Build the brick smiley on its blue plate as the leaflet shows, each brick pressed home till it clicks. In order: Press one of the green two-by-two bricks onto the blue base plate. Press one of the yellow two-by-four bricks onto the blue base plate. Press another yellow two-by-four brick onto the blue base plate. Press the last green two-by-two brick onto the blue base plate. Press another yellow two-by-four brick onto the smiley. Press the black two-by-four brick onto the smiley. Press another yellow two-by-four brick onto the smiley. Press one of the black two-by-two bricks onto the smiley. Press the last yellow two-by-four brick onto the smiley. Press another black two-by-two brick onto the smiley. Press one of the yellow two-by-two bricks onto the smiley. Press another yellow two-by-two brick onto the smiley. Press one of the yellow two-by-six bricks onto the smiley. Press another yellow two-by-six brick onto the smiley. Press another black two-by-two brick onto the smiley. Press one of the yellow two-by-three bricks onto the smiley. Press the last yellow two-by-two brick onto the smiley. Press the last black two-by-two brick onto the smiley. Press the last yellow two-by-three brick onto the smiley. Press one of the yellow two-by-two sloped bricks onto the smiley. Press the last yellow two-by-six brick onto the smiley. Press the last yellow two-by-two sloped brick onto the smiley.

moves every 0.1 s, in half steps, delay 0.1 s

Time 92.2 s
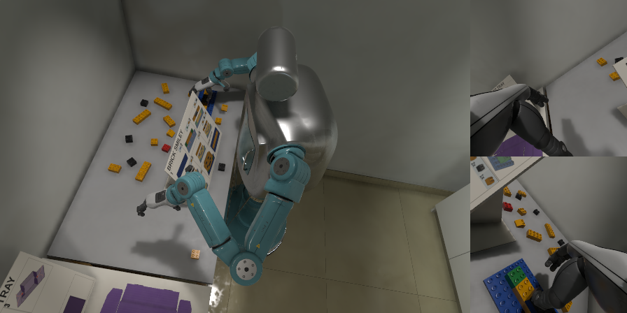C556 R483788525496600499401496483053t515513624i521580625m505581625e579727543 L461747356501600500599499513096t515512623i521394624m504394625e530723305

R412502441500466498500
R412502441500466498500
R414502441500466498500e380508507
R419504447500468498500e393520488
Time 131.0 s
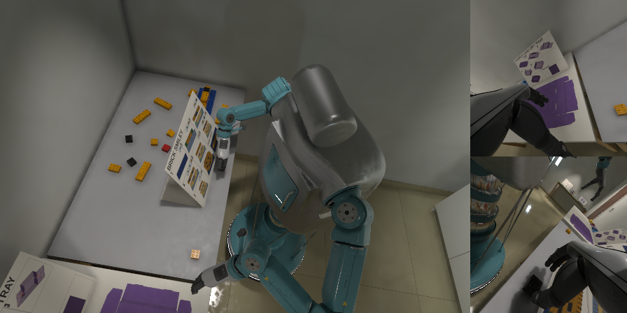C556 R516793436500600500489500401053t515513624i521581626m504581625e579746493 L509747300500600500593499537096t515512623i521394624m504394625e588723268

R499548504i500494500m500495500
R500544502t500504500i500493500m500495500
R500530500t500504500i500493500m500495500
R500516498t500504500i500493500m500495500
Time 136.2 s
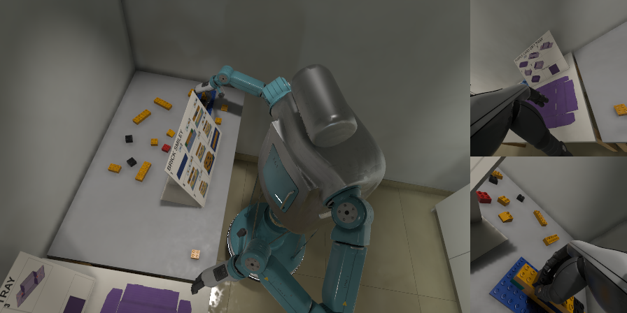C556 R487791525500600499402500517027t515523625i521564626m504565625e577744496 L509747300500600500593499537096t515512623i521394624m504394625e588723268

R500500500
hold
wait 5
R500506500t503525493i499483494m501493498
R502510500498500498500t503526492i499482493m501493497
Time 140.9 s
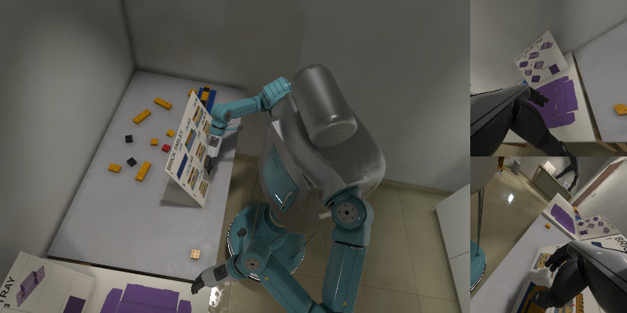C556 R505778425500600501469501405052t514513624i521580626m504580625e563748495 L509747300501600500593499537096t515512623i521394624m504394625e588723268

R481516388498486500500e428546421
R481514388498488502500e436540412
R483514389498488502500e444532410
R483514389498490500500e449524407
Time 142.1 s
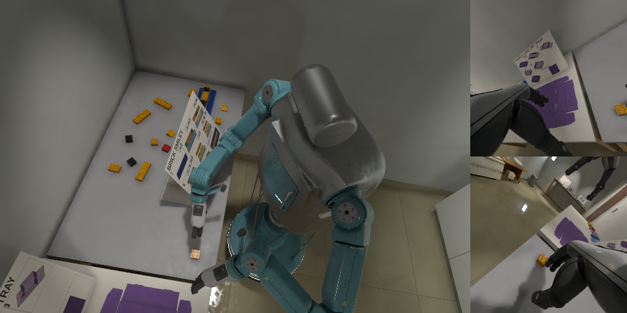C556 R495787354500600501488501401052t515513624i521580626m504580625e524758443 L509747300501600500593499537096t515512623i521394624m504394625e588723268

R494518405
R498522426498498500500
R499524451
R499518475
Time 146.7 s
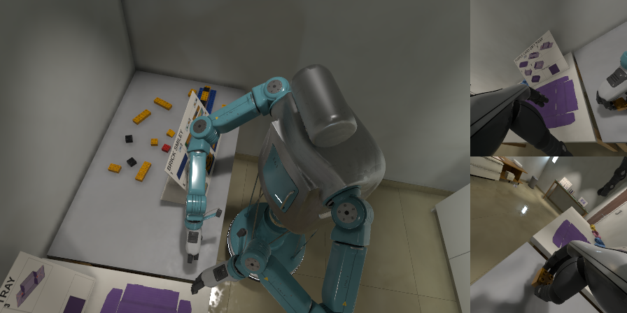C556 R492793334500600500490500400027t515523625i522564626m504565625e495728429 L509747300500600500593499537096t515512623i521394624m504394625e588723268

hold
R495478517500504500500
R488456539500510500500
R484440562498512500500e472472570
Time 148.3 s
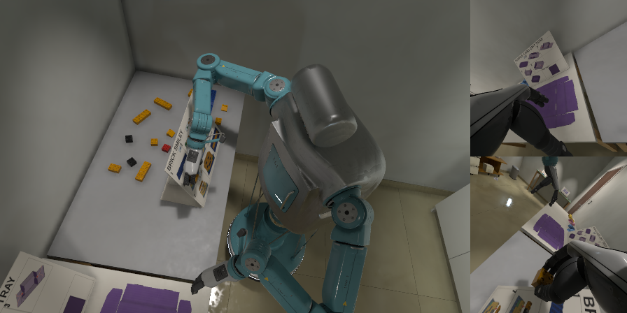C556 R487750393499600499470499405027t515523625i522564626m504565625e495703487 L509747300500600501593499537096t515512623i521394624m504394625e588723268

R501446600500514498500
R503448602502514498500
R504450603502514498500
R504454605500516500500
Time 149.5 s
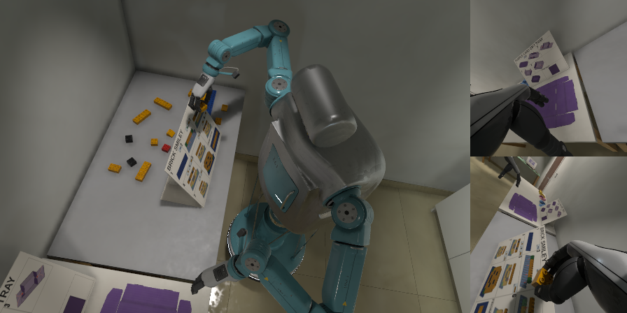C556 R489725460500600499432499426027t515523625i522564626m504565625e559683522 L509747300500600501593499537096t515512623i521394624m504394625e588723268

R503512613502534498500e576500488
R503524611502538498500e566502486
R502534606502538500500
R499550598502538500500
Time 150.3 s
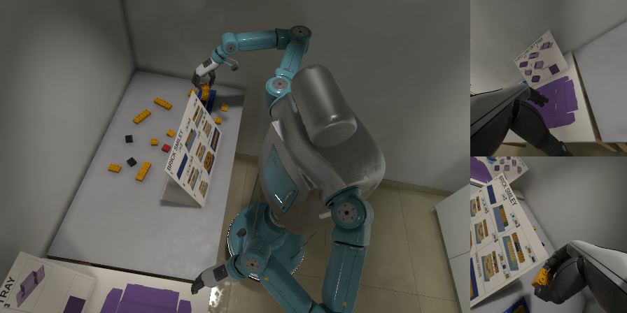C556 R490742503500600499404500472027t515523625i522564626m504565625e583684518 L509747300500600500593499537096t515512623i521394624m504394625e588723268

R488600551502536500500e480520508
R488604542502534500500e476530510
R488606532502532500500e467540510
R486604522502530500500e472558507
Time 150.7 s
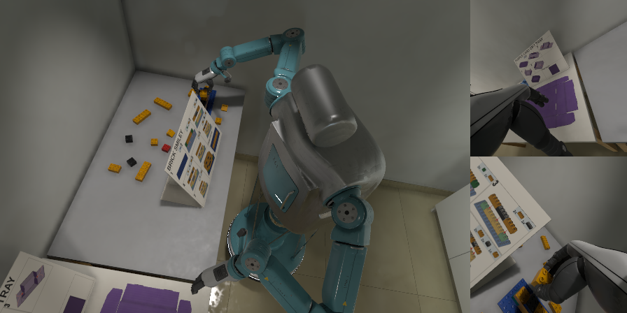C556 R488764513501600499400501498027t517523625i520564626m504565625e579688519 L509747300500600500593499537096t515512623i521394624m504394625e588723268

R485598513500526502500t501518496e473568503
R488578508500520502500e482564499
R491558502502514500500
R496532499
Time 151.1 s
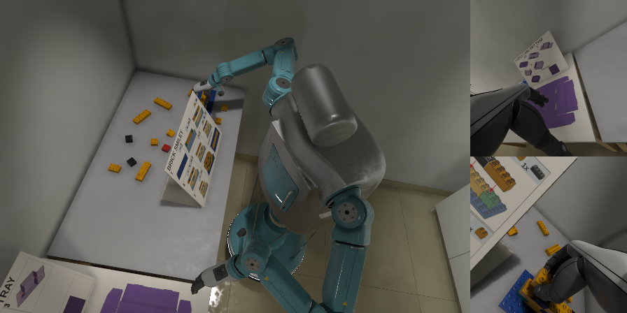C556 R485783516501600499401501515027t517523625i520564626m504565625e574700520 L509747300501600500593499537096t515512623i521394624m504394625e588723268

Rt500518495
R500500500
hold
hold
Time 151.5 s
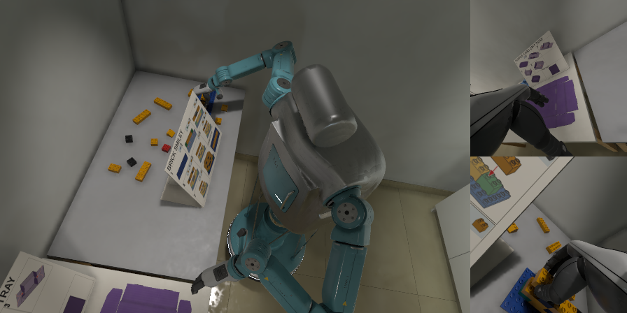C556 R485785516501600500401501517027t516523624i520564626m504565625e573704520 L509747300500600500593499537096t515512623i521394624m504394625e588723268

hold
R502512502
R506526503500498502500
R506526503
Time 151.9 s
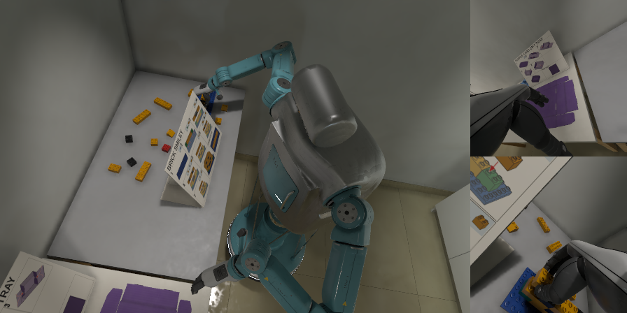C556 R485787517500600500401500516027t516523624i520564626m504565625e573704520 L509747300500600500593499537096t515512623i521394624m504394625e588723268

R504518503
R501510504
R499506504
hold
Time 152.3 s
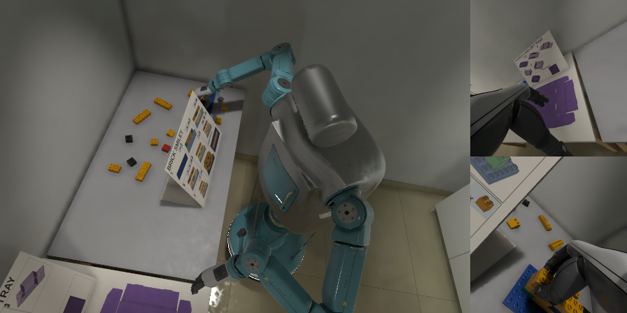C556 R486790517500600500401500516027t516523624i520564626m504565625e572706519 L509747300500600500593499537096t515512623i521394624m504394625e588723268

hold
Rt500517496i500487496
hold
hold
R500504500t501524493i499483494m500493497
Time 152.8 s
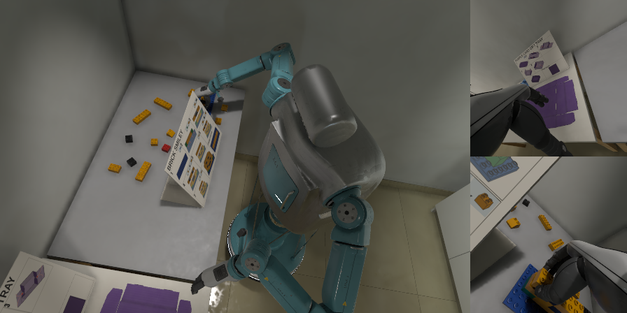C556 R486791517500600500401500516027t515523624i521564626m504565625e572706519 L509747300500600500593499537096t515512623i521394624m504394625e588723268

R500508500t502526492i499482494
R500512500
R502514500i500481494
R504518501
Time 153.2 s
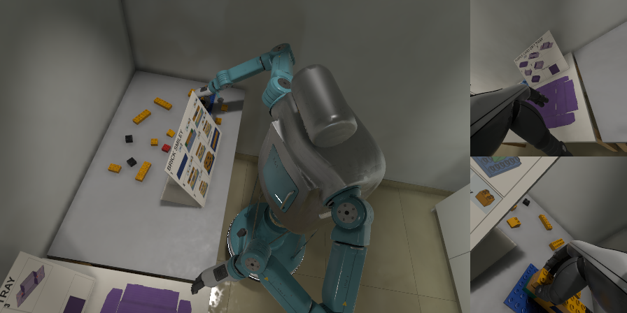C556 R486792517500600500401500516026t515524624i521564626m504565625e572707519 L509747300500600500593499537096t515512623i521394624m504394625e588723268

R504518501
hold
hold
R502508500t502520495i498486496m501495499
R500502500t500507499i499495499m500498500
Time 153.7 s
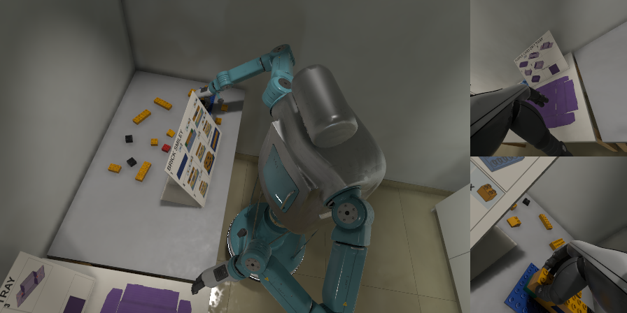C556 R486793517499600500401499516026t515523624i522563626m504565625e572707519 L509747300500600501593499537096t515512623i521394624m504394625e588723268

R500500500t500499500i500501500m500501500
R500496500t500499500i501501500
R500474500500500500500t500499500i501502500m500502500
R503454496500500502500t500498500i500502500m500502500
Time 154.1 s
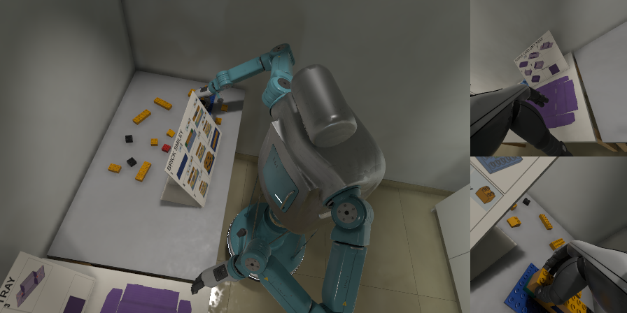C556 R486792517500600500401500516030t514521625i522565626m504566625e572707519 L509747300500600500593499537096t515512623i521394624m504394625e588723268

R521456488t500495500i500506500m500506500e538482495
R543472480t500491500i500514499m500511500
R563494471i499513499m500511500e558488485
R574510467500498498500t501496500m500508500e554476486
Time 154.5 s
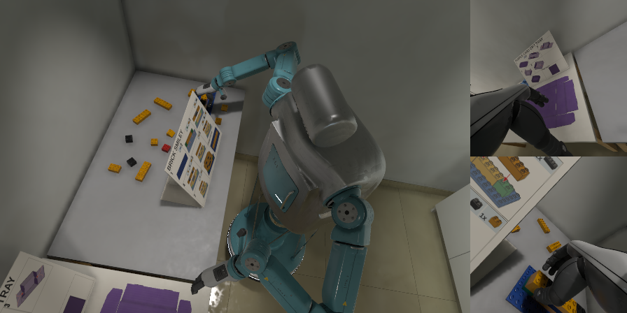C556 R490784515499600500401499516041t514517625i522572626m504572625e579703518 L509747300500600500593499537096t515512623i521394624m504394625e588723268

R565518470e541480488
R547520477e526490491
R525514487498498500500t500501500
hold
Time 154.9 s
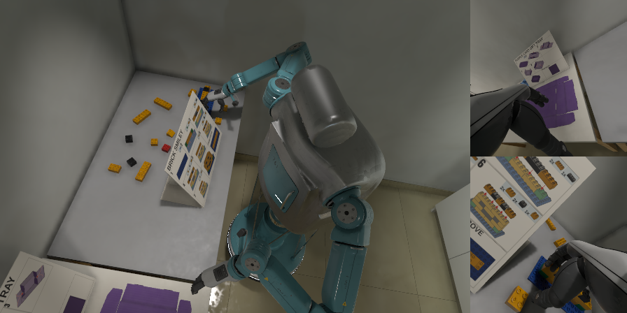C556 R503787509499600500401499515053t515513625i521581625m504580625e588700515 L509747300500600500593499537096t515512623i521394624m504394625e588723268

hold
hold
R500500500
Re493488505
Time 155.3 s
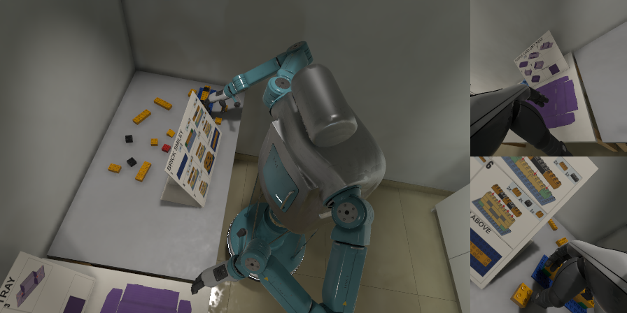C556 R504788508500600499401500514052t515513625i521581625m504580625e588699515 L509747300501600500593499537096t515512623i521394624m504394625e588723268

Re477474512
R500500502e468460516
Re460458517
Re458462514
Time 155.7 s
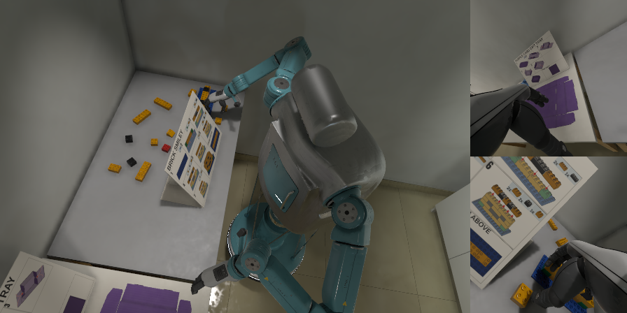C556 R504787509500600499401500514052t515513625i521581625m504580625e584694517 L509747300500600500593499537096t515512623i521394624m504394625e588723268

Re463466511
Re464470509
Re464470507
Re460470506
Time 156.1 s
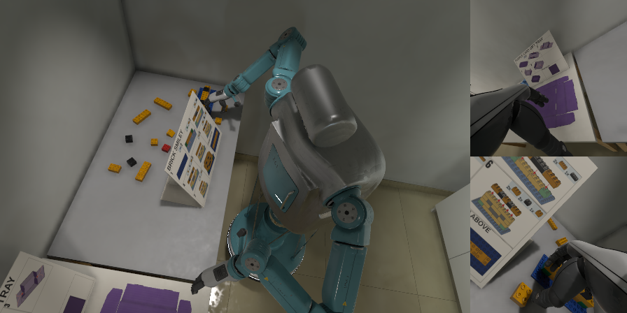C556 R504788509500600499401500514052t515513625i521581625m504580625e576687520 L509747300501600500593499537096t515512623i521394624m504394625e588723268

Re460474505
Re460474505
Re459476502
R500500500e453474501
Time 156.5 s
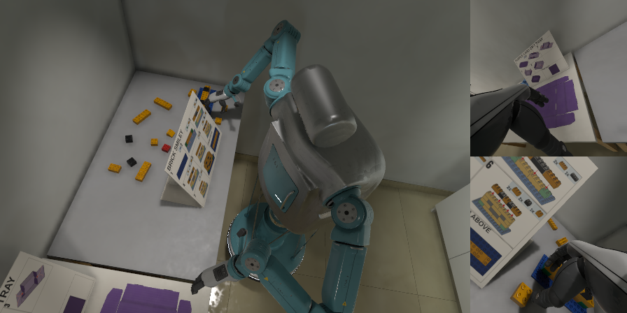C556 R504788509500600499401500514052t515513625i521581625m504580625e568681521 L509747300500600500593499537096t515512623i521394624m504394625e588723268

Re451476499
Re447476498
Re444476495
Re442478493
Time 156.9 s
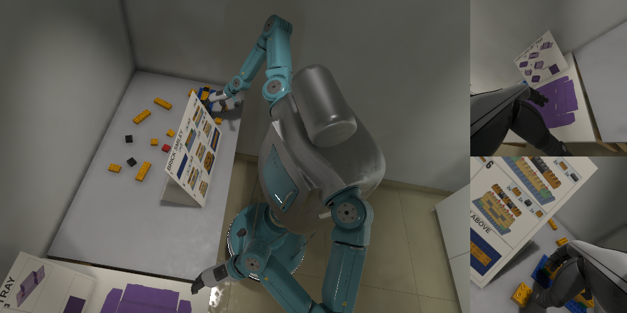C556 R504788509500600499401500514052t515513625i521581625m504580625e558676521 L509747300500600500593499537096t515512623i521394624m504394625e588723268

Re443482491
Re443484489
Re445486487
hold
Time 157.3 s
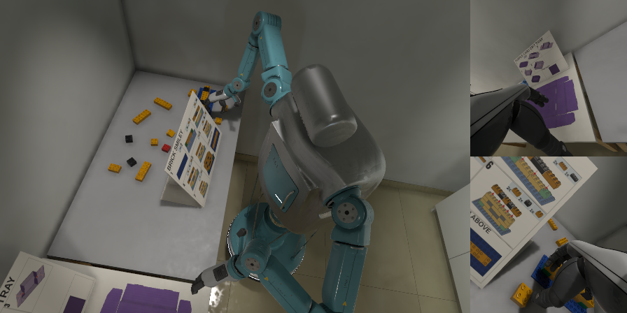C556 R504787509500600499401500514052t515513625i521581625m504580625e546671519 L509747300500600500593499537096t515512623i521394624m504394625e588723268

hold
hold
hold
hold
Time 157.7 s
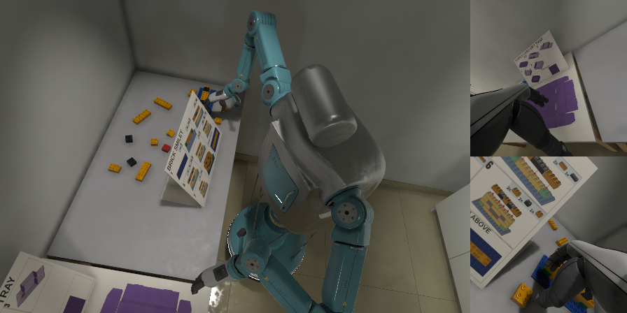C556 R504788509500600499401500514052t515513625i521581625m504580625e542671518 L509747300500600500593499537096t515512623i521394624m504394625e588723268

R511510494502500500500
R522520490
R524524490502498498500
R518522493
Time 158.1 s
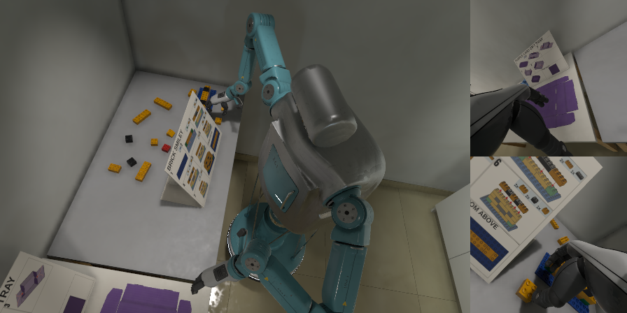C556 R507790507500600500401500514052t515513625i521581625m504580625e541672518 L509747300500600500593499537096t515512623i521394624m504394625e588723268

R511514496
hold
hold
hold
R500526500t500505500i500495500m500495500
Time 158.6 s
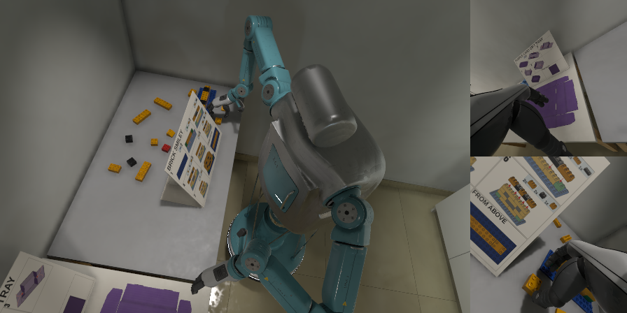C556 R509793507500600501401500513052t515513625i521581625m504580625e540675519 L509747300500600500593499537096t515512623i521394624m504394625e588723268

R500548502
R498550500t500505500i500495500m500495500
R500538500t500504500i500495500m500495500
R500522500500500500500t500504500i500495500m500495500
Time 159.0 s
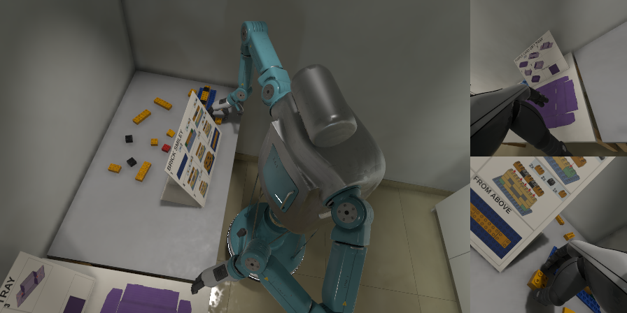C556 R509800507500600500401500513043t515518625i521576625m504576625e536682519 L509747300500600500593499537096t515512623i521394624m504394625e588723268

R502512500t500504500i500495500m500495500
Rt500505500i500495500m500495500
R500502500t500505500i500495500m500495500
Rt500505500i500495500m500495500
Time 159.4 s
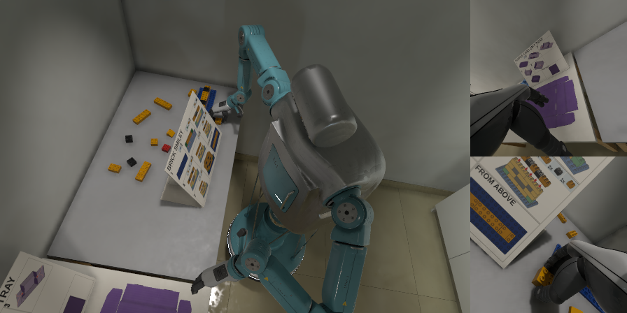C556 R509803507500600500401500513033t515522625i521570626m504570625e535686519 L509747300500600500593499537096t515512623i521394624m504394625e588723268

Rt500500499i500494500m501500500
Rt500506498i500497499m500499499
Rt501513497i500494498m500497499
Rt501519496i500491497m500495498
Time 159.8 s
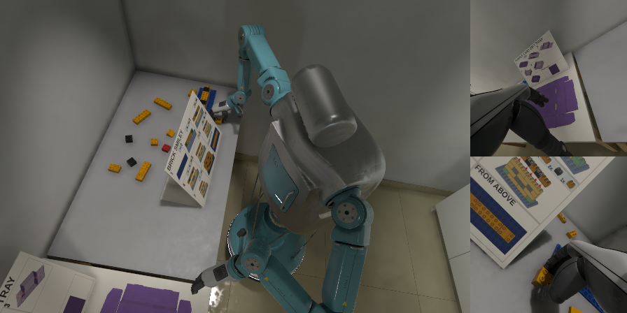C556 R509803507500600500401500513029t515523624i521566626m504568625e535686519 L509747300500600500593499537096t515512623i521394624m504394625e588723268

Rt501517496
Ri499490497m500494498
R500484500
R498458500500498500500
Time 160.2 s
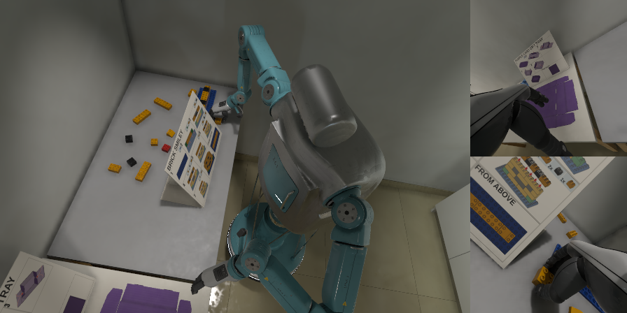C556 R509803507500600500401500513027t515526624i521567625m504568625e535686519 L509747300500600500593499537096t515512623i521394624m504394625e588723268

R509442498500492500500
R530442494500484500500
R549456479500476500500
R557472458500468500500
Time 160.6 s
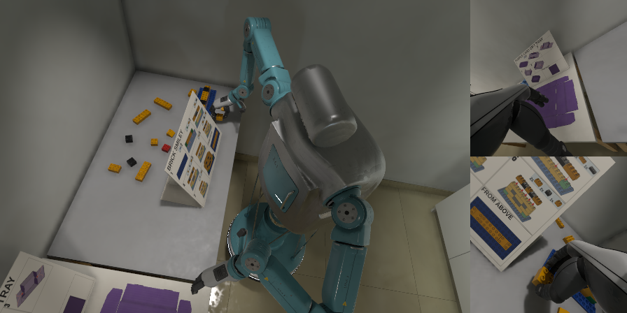C556 R512793506500600501400500507027t515526624i520567625m504567625e540675519 L509747300500600500593499537096t515512623i521394624m504394625e588723268

R552488433498464500500
R539500414498462500500
R528510399498462500500
R515512393500464500500
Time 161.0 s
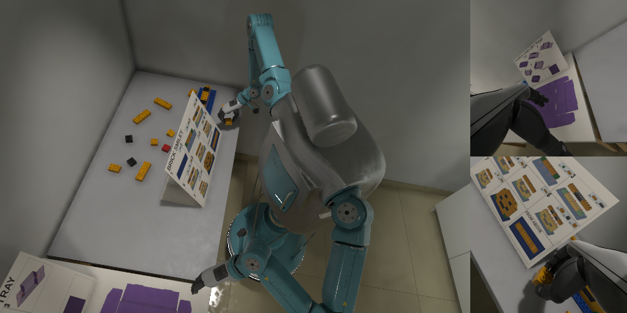C556 R522790493500600501402500483027t515526624i520567625m504567625e540673518 L509747300500600500593499537096t515512623i521394624m504394625e588723268

R503512393500466500500
R497512391500466500500
R491510390498466500500
R486506391498468500500
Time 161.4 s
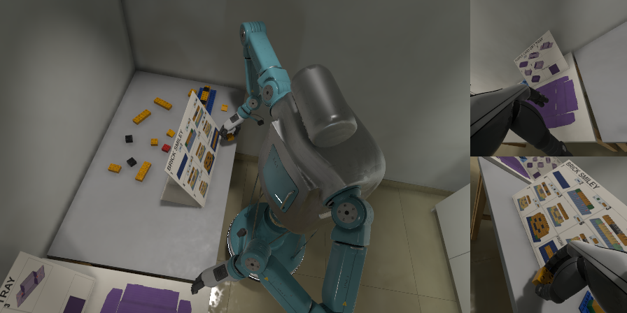C556 R524792471500600501409500458027t515526624i520567625m504567625e535683519 L509747300500600500593499537096t515512623i521394624m504394625e588723268

R482504393500470500500
R478502392500472500500
R474498391500472500500
R472496393500472500500
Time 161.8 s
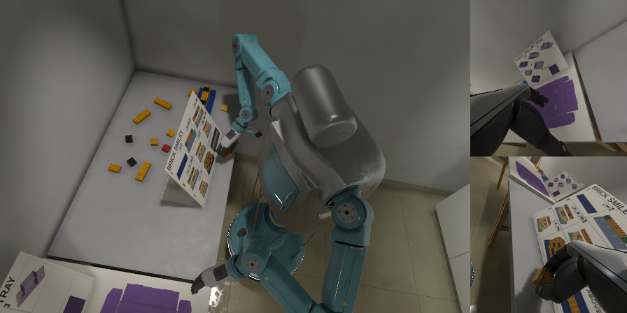C556 R520793448500600500421500439027t515526624i520567625m504567625e528697516 L509747300500600500593499537096t515512623i521394624m504394625e588723268

R470492394500472500500
R469488396498474500500
R467484398500476500500
R465480399500478500500e437542437
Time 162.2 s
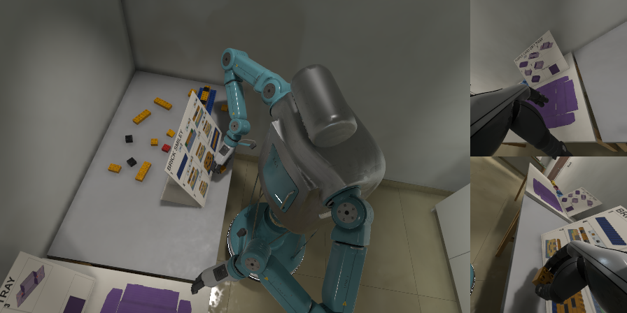C556 R514792425500600500434500425027t515526624i520567625m504567625e519711508 L509747300500600500593499537096t515512623i521394624m504394625e588723268

R462474401500478500500
R462470401500478500500
R462464403500480500500
R459458406498482500500
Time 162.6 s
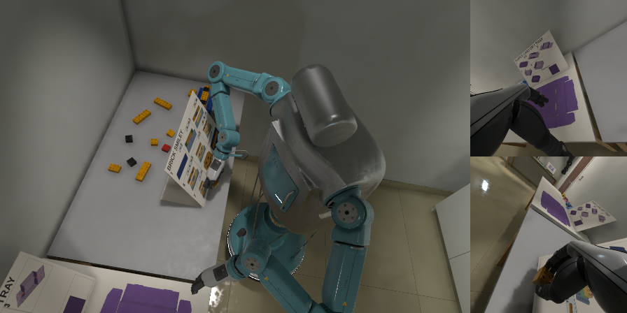C556 R506787404500600501448500415027t515526624i520567625m504567625e506718494 L509747300501600500593499537096t515512623i521394624m504394625e588723268

R458452410498484500500
R460446415500484500500e447476427
R460440423500486500500e452466432
R462436432500488500500
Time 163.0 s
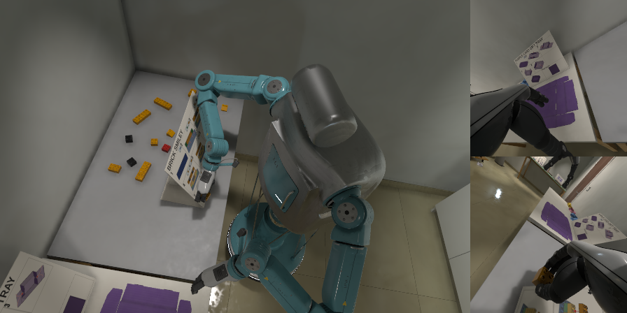C556 R498777385500600500459500409027t515526624i520567625m504567625e494717478 L509747300501600500593499537096t515512623i521394624m504394625e588723268

R470440445498490500500
R479450461498490500500
R488468479500492500500
R494486491
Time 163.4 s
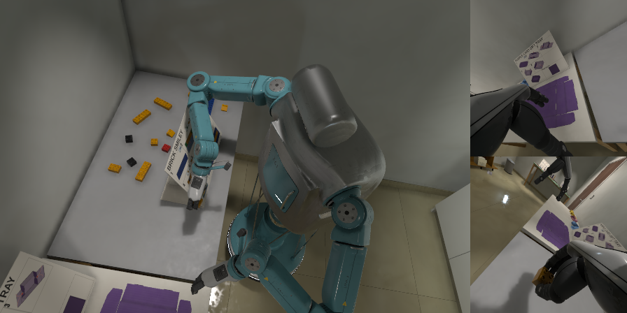C556 R491765373500600500466500406027t515526624i520567625m504567625e488710468 L509747300500600500593499537096t515512623i521394624m504394625e588723268

hold
hold
hold
B500499499
B497498492
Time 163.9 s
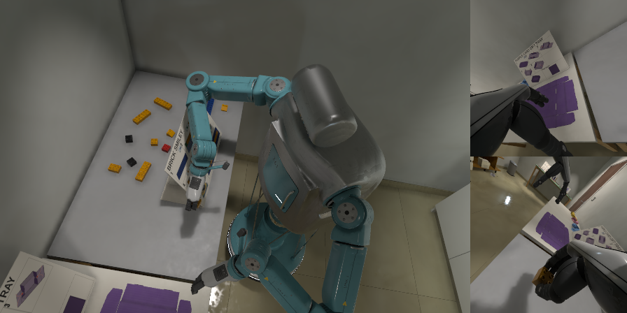C556 R491763371500600500468500405027t515526624i520567625m504567625e487709466 L509747300500600500593499537096t515512623i521394624m504394625e588723268

R500500502 B492495480
B486491466
B481488453
B476486443
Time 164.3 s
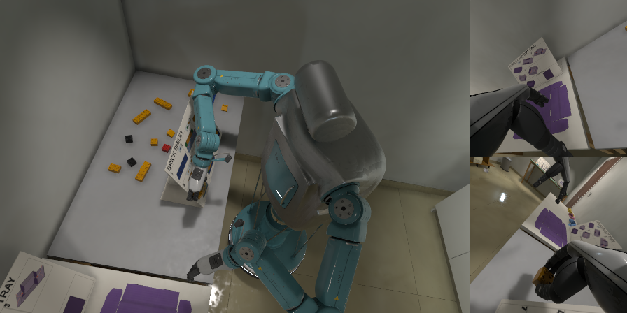C556 R492763384500600500461501408027t515526624i520567625m504567625e494709476 L505747311501600501595499530096t515512623i521394624m504394625e583723272

B473484435
B471483430
B471483429
B472484430
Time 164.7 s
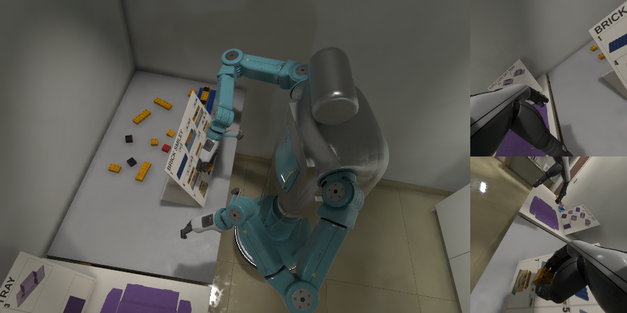C556 R501763416500600500443500418027t515526624i520567625m504567625e520709505 L498747342501600500600499510096t515512623i521394624m504394625e568723287

B473485435
B476486442
B480488452
B486491463
